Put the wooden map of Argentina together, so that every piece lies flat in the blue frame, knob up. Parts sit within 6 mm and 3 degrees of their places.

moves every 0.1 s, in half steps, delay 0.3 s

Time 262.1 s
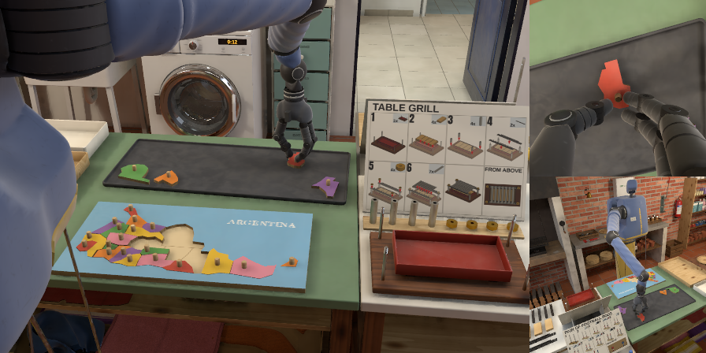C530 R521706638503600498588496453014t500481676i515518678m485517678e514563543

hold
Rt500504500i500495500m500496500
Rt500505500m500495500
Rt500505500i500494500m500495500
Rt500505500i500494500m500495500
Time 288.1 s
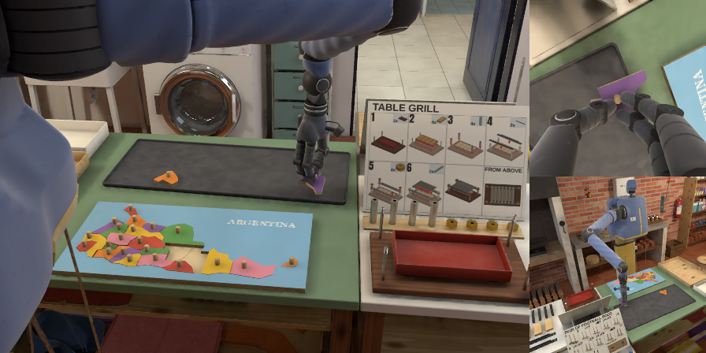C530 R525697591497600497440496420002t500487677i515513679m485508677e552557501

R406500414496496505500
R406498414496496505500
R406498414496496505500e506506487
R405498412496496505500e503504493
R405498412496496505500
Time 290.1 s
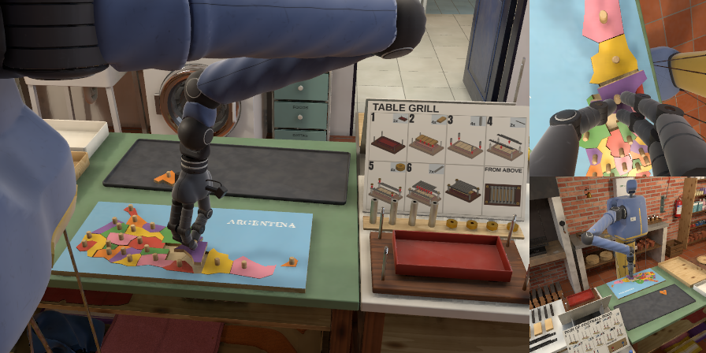C530 R453700524490599490449486415002t500487677i515513679m485508677e552567499

hold
hold
hold
R495504499497504502500
R495510499494506501500
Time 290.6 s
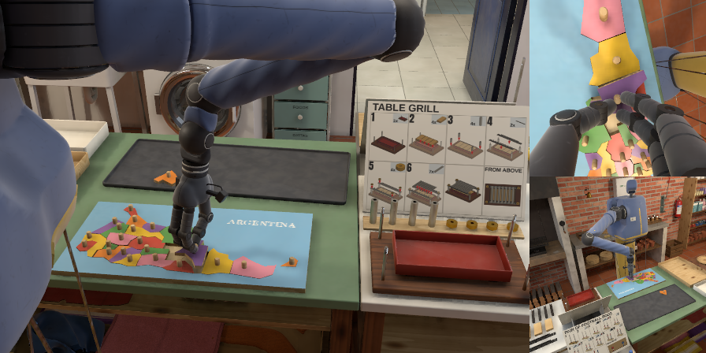C530 R453702524490599489449486415002t500487677i515513679m485508677e552568499

R497510499496504500500
R497506499
R500502500
R503500501
R500502500504500495500
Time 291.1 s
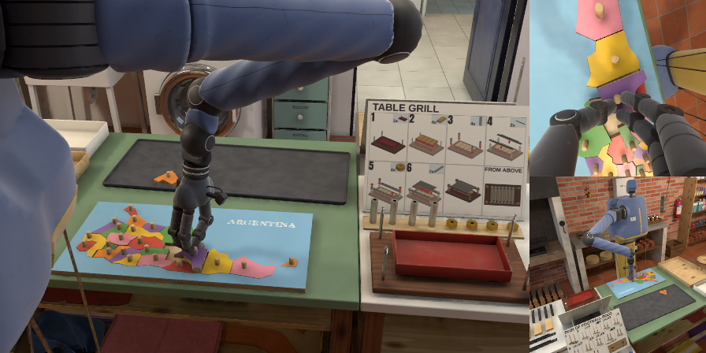C530 R453704524488598487447483417002t500487677i515513679m485508677e551569500

R496502498508500493500
R492504495508500490500
R494506494508500490500
R495506496507500491500e489504516
R495504496503500493500
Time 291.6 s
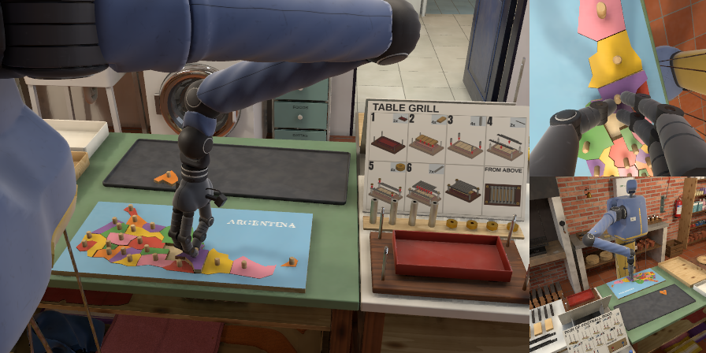C530 R453706524493599491446488416001t500487677i515513679m485508677e550570501

R496502498502500496500
hold
hold
Rt500502499i500495498
Rt500501500i500498500
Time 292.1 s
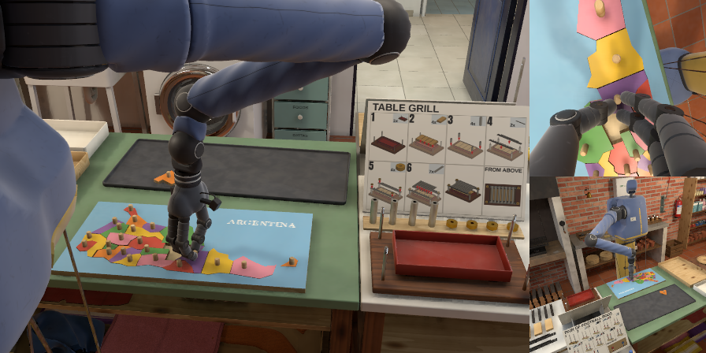C530 R453707524497600494446494416001t500487677i515513679m485508677e548571505

Rt500499500i500501500m500501500
Rt500498500i500502500m500503500
Rt500496500i500503500m500504500
Rt500495500i500504499m500505500
Rt500494500m500506500
Rt500495500i500502499
R496496498t500496501i500500499m500504501
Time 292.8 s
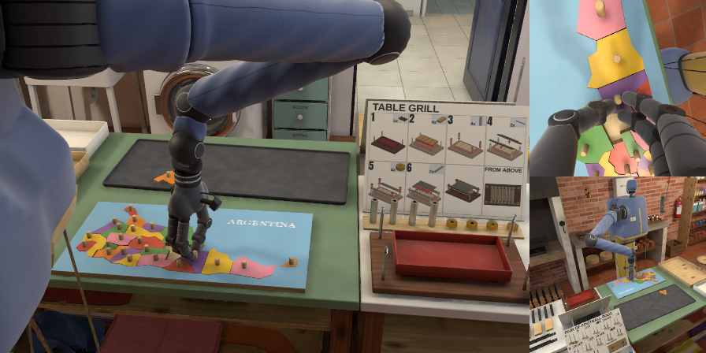C530 R453707524497600494446494416008t500484676i515517679m485512677e548571505

R498486497i500499500
R498474497t500500501
R496468500t500502500
R495468508
R492470521500498500500
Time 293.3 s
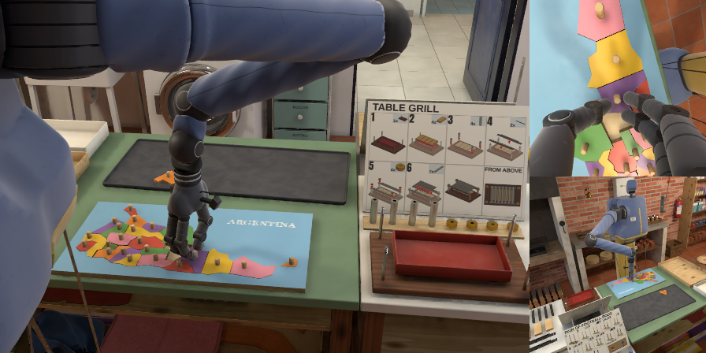C530 R453705523497600494446494416016t500479677i515518678m485517678e548570504

R485474537500496500500
R479478562500492500500e474486539
R472482582500488500500e465482554
R468488598500486500500
R466494607502484499500
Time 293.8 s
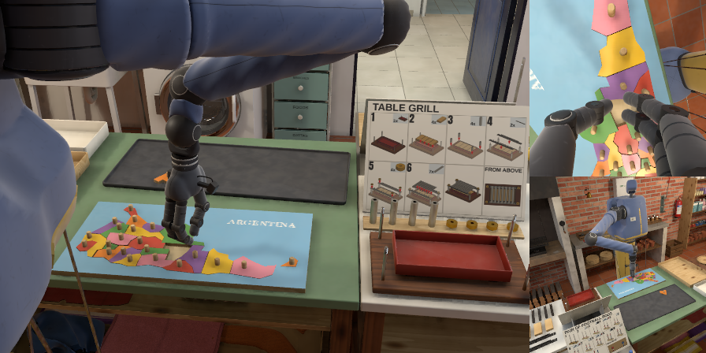C530 R450698532497600494449494414014t500481677i515518678m485517678e546566509

R465496609502484499500
R463496613502484499500e441498566
R464498610502484499500e442492563
R464496610504484500500e440492559
R463496613504484500500
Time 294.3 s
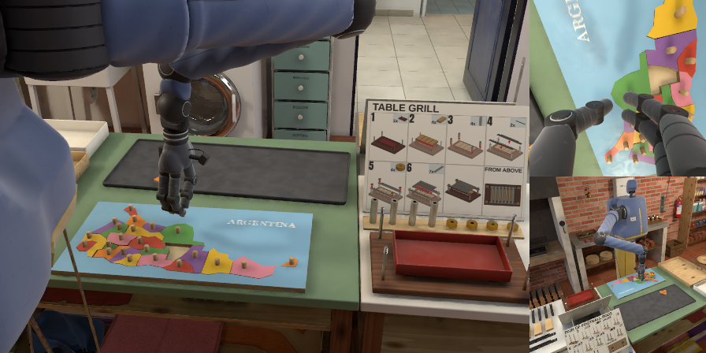C530 R441697562498600494462494408014t500481677i515517678m485517678e532565527

R462496611503484501500
R464496610503484501500
R464498608503484498500
R466502602503484498500e424496552
R468508591504486500500
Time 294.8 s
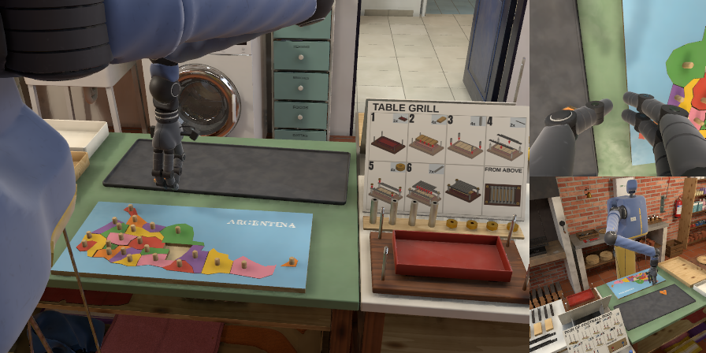C530 R432697593499600494476494403014t500481677i515517678m485517678e514563543

R477510574504490500500
R482514555503492501500
R486514539503494501500
R489512525503496498500
R494506513
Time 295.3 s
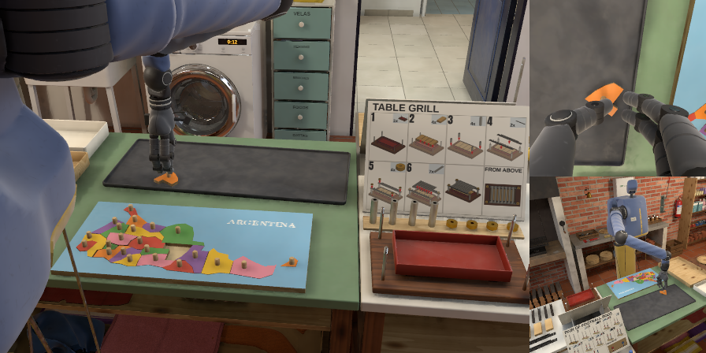C530 R425700616499600495488495401014t500481677i515517678m485517678e497564554

R494502506
hold
hold
hold
hold
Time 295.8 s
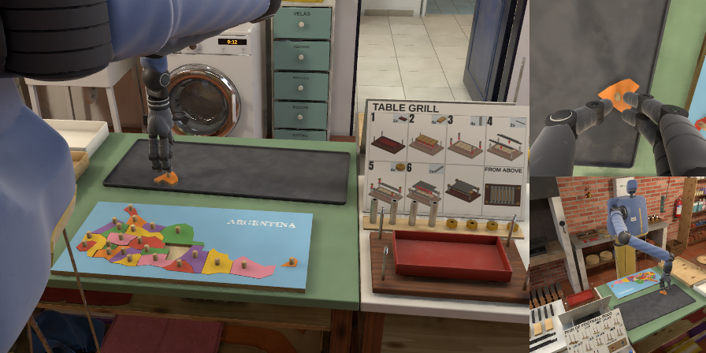C530 R424702620500600496490496401014t500481677i515517678m485517678e492566556

R495510496
R492522495498498501500
R495524496
R498518497
R499508498
hold
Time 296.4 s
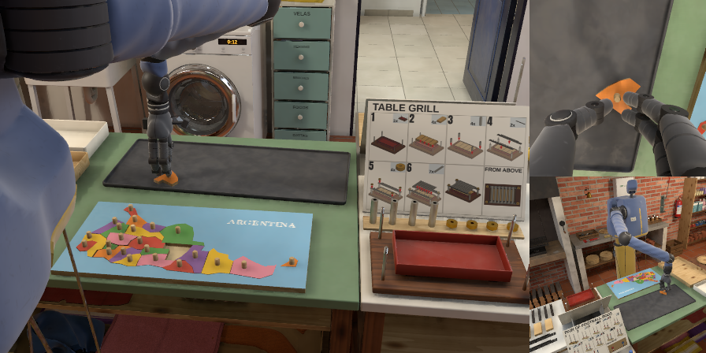C530 R423706620500600495490495401014t500481677i515517678m485517678e491568556

Rt500505500i500495500m500495500
Rt500506500i500494500
Rt500506500i500494500m500494500
Rt500506500i500499500m500494500
Rt500501499i500499499m500494499
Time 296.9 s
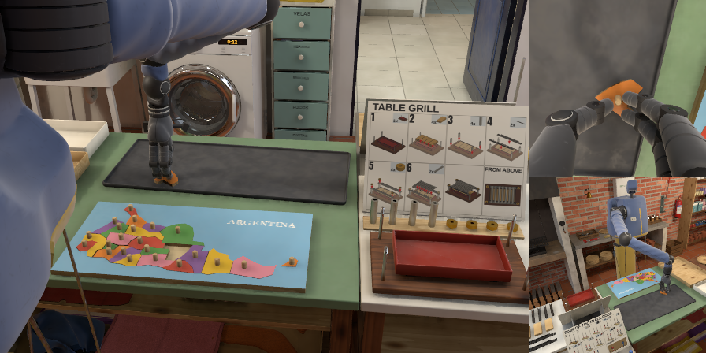C530 R423707620500600496490496401007t500484677i515515679m485514678e491569556

Rt500503498i500496498m500499499
Rt500504498i500493498m500499499
hold
hold
hold
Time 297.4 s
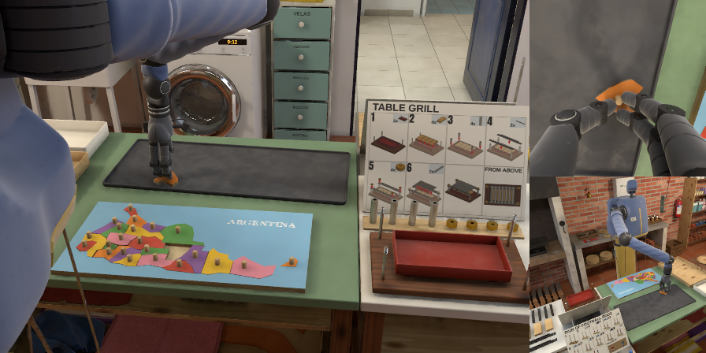C530 R423707620500600496490496401002t500487677i515514679m485509677e491569556

R498484497
R498470497
R499460494
R500460488
R503468477500506500500
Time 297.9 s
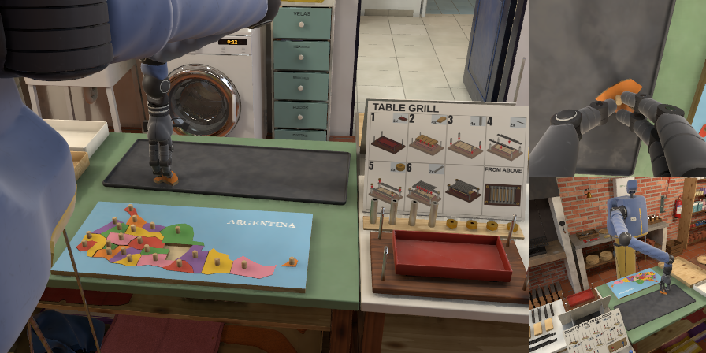C530 R423705620500600496490496401002t500487677i515514679m485509677e492568556

R506478459498514501500e530492484
R513484436498522501500e547496474
R519486414497528502500
R522492393497536502500
R525494382495540503500
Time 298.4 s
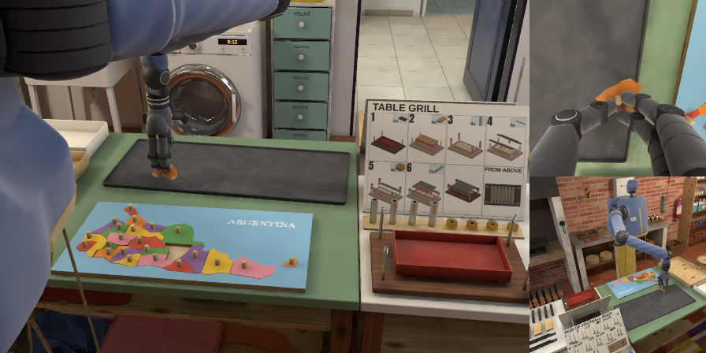C530 R425698611499600496481496402002t500487677i515514679m485508677e501563552

R526498377495542503500e576516440
R527498379495542503500
R524498381492542502500
R526500380492542502500
R526500380492542502500e566510430
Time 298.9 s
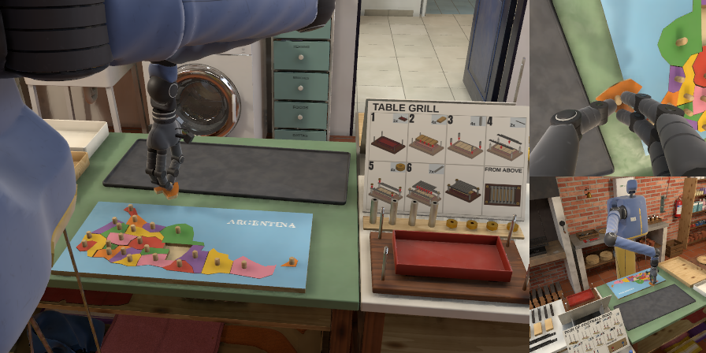C530 R432697580494600495447493416002t500487677i515514679m485508677e522567536

R525500382494540501500
R522500389494536501500
R521502399494534501500
R516502418494528501500
R511502437494522501500
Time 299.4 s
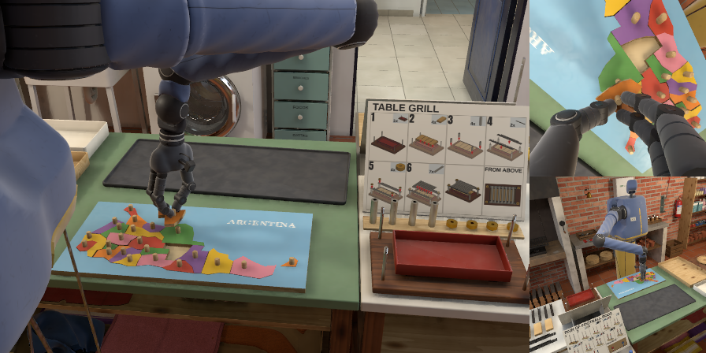C530 R439697549490599493419488442002t500487677i515514679m485508677e539570517

R507502454496516500500e521500469
R505502469497510499500
R501504483
R500508488498502501500
R500510496
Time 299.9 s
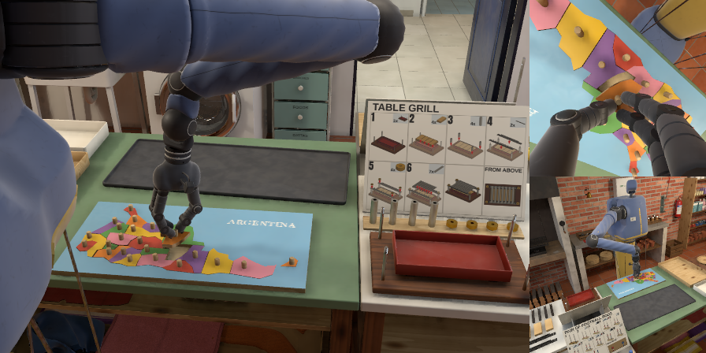C530 R442698533488599492410486459002t500487677i515514679m485508677e546572507

R499512498
R499510498
R498506497
hold
hold
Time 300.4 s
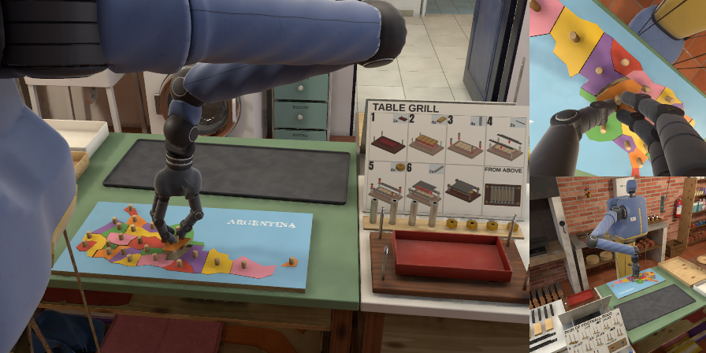C530 R443702532488599491410485460002t500487677i515514679m485508677e546574506

hold
R499504498501500502500
R498512497502498503500
R498512497
R499506498
R503502501
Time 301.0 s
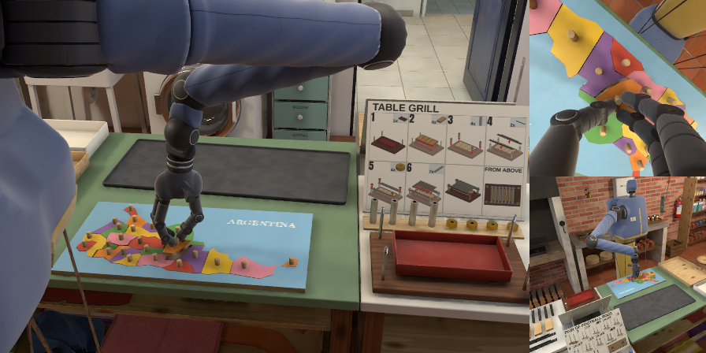C530 R442704531486599491410484459002t500487677i515514679m485508677e547575505

R507500503
R503500501504500495500
R498502497507500491500
R494504494508500490500
R492506495508500490500
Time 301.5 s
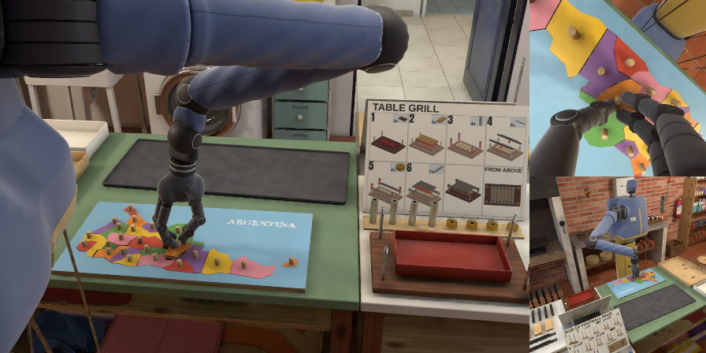C530 R444705532487599493410485459001t500487677i515514679m485508677e547575505

R492506495507500491500
R493504497
R496500498502500496500
hold
hold
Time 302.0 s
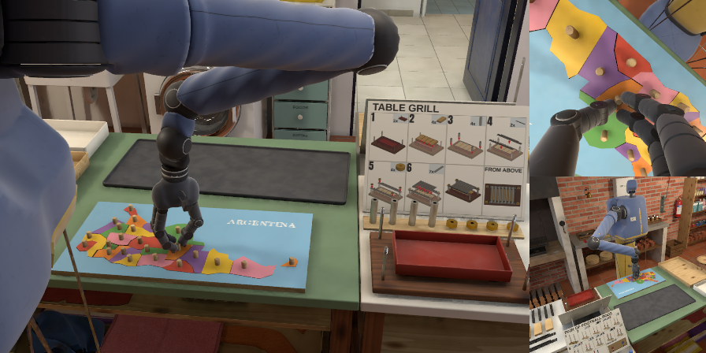C530 R443707531494600498409494458001t500487677i515514679m485508677e544578508

Rt500503499i500495498
Rt500501500i500498500
Rt500499500i500501500m500501500
Rt500498500i500502500m500503500
Rt500497500i500504500m500504500
Rt500495500i500504500m500505500
Rt500493499i500505499m500508500
Rt500493500i500502499m500507501
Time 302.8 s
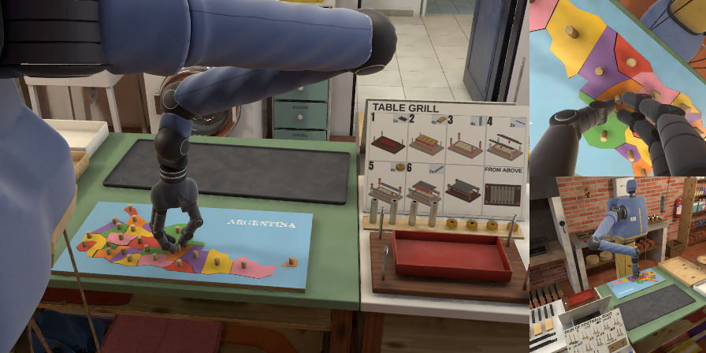C530 R443707531495600499409495458006t500485677i515516679m485511677e543578509

Rt500496500
Rt500499500
R499496498t500501500
R496486498
R496474498e504482500
R494466501
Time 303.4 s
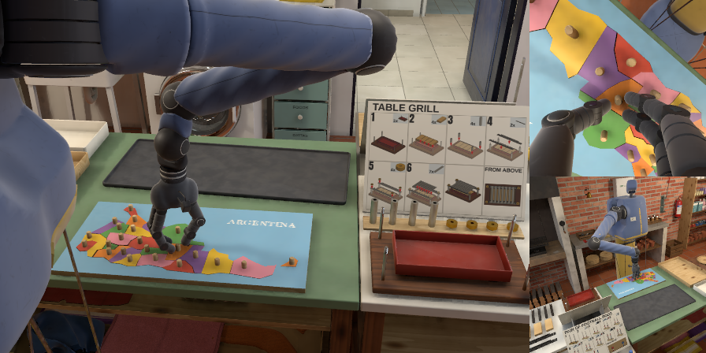C530 R443707531495600499409495458018t500478677i515520678m485518678e543578509

R491462505t500497500i500502500m500504500
R491458508
R491456512499500498500t500497500i500503500m500504500
R486442520501500497500t500497500i500504500m500504500
R480428526500500496500t500497500i500504500
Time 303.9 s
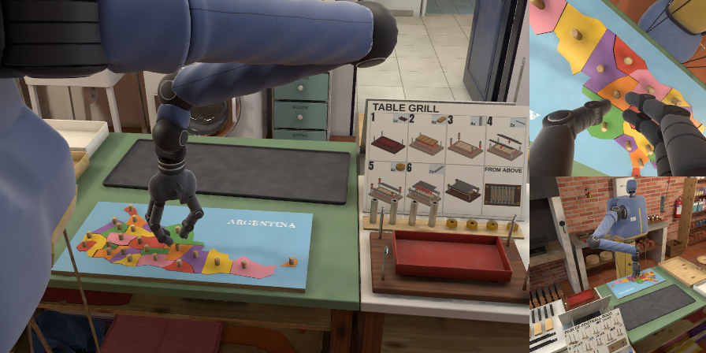C530 R442700532495600499409495458020t500478677i515520678m485520678e543573511

R478420529500500496500t500495500i500505500m500504500e484450535
R478420529500500496500m500503500e479448536
R479428524500500496500t500495500i500505500m500505500e479440536
R484442519t500497500e481436530
R488458514501500497500t500495500i500505500m500506500e486444523
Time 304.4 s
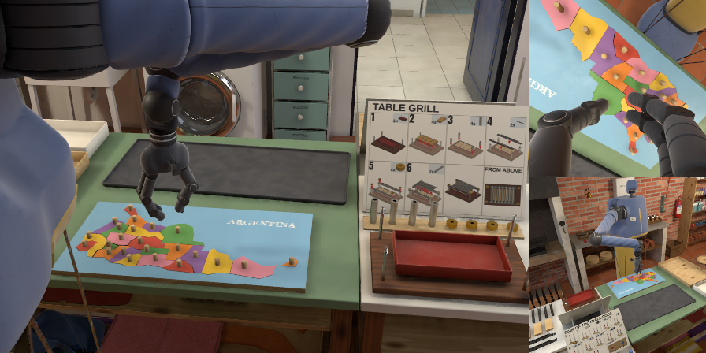C530 R438682539497600500409497458031t500472677i515526678m485526678e539562519

R491470508e489460513
R494484501e492472507
R496490500e497478507
R497496499e502486499
Re502498496
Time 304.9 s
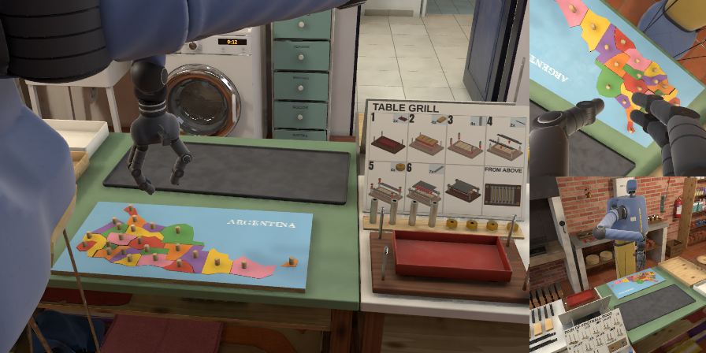C530 R435670544500600500409500458043t500466677i515532679m485532678e535549526

hold
hold
hold
hold
hold
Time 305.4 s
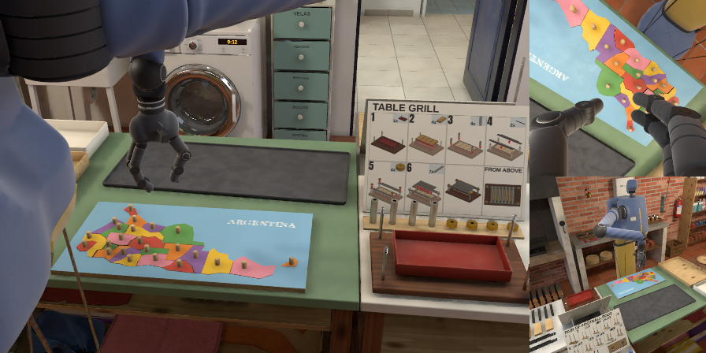C530 R435670544500600500409500458044t500466677i515532679m485533678e534547526

hold
hold
hold
hold
hold
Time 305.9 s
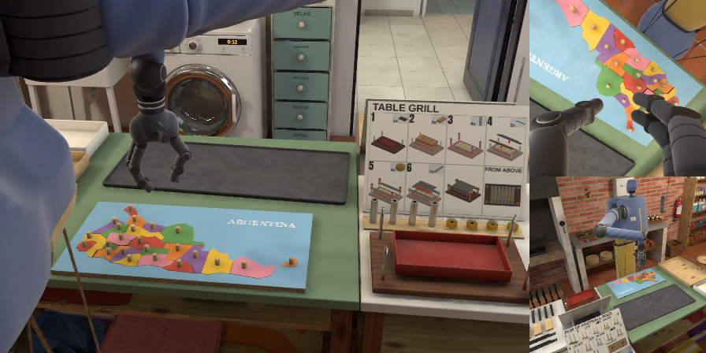C530 R435670544500600500409500458044t500466677i515532679m485533678e534547526

hold
hold
hold
hold
hold
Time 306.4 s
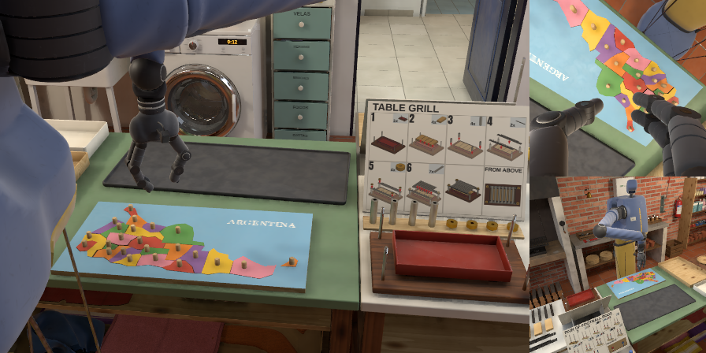C530 R435670544500600500409500458044t500466677i515532679m485533678e534547526

done
